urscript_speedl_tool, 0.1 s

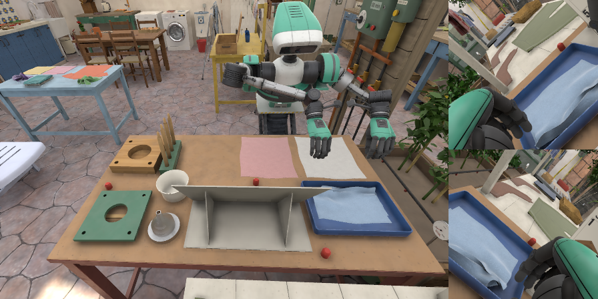R 356 551 631, 1 98 -21, 7 -21 -97, 19, tips 15 30 124, 21 64 125, 4 64 125, -13 65 122, -28 67 109. L 543 551 624, -4 98 -20, 23 21 95, 21, tips 15 -29 124, 21 -65 125, 4 -65 126, -13 -65 122, -28 -67 109. Base. Camera 696, -2 63 77, 100 3 0

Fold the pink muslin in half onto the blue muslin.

speedl(in_tool([0.000, 0.000, 0.000, 0.00, 0.00, 0.00]), a=5) # right
rq_move(203) # right
set_thumb([0.000, 0.000, 0.000]) # right
set_index([0.000, 0.000, 0.000]) # right
set_middle([0.000, 0.000, 0.000]) # right
set_ring([0.000, 0.000, 0.000]) # right
set_little([0.000, 0.000, 0.000]) # right
speedl(in_tool([0.000, 0.000, 0.000, 0.00, 0.00, 0.00]), a=5) # left
rq_move(200) # left
set_thumb([0.000, 0.000, 0.000]) # left
set_index([0.000, 0.000, 0.000]) # left
set_middle([0.000, 0.000, 0.000]) # left
set_ring([0.000, 0.000, 0.000]) # left
set_little([0.000, 0.000, 0.000]) # left
set_base([-0.020, -0.003, 0.00])
